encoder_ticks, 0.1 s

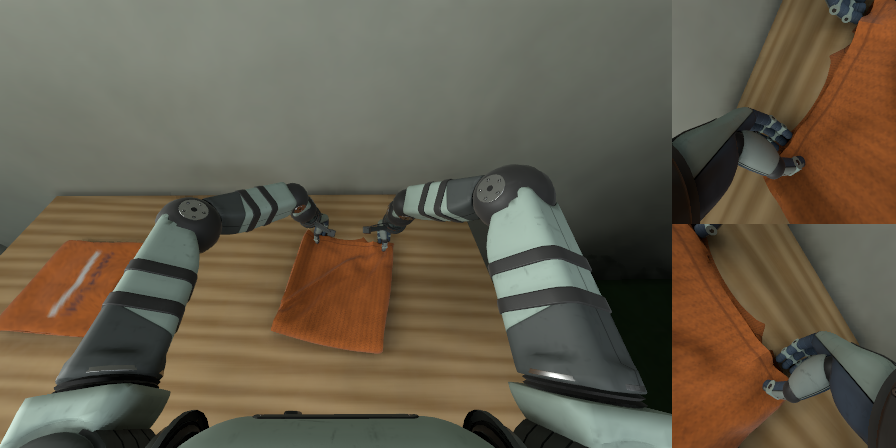R joints 105 8 26 77 25 -8 -15, 569 -150 19, -32 -2 -95, 95 3 -32, 29, tips 13 19 105, 17 61 105, 3 61 105, -11 61 102. L joints 89 8 59 61 42 1 -53, 597 51 21, -20 8 -98, -91 36 21, 28, tips 13 -19 104, 18 -60 105, 3 -59 105, -11 -60 102. Torso joints 761. Base. Head 0 52. Camera 132 0 687, 61 0 -79, 0 -100 0
3239,2134,2339,2919,2333,1955,1876,29,13,19,105,17,61,105,3,61,105,-11,61,102,3065,2143,2725,2747,2527,2063,1450,28,13,-19,104,18,-60,105,3,-59,105,-11,-60,102,761,0,0,2048,2047,2639

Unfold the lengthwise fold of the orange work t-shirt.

3239,2135,2339,2924,2332,1960,1877,21,13,23,105,17,56,105,3,56,105,-11,57,102,3064,2145,2724,2751,2525,2066,1451,21,13,-23,104,18,-56,105,3,-54,105,-11,-54,102,761,0,0,2048,2049,2639
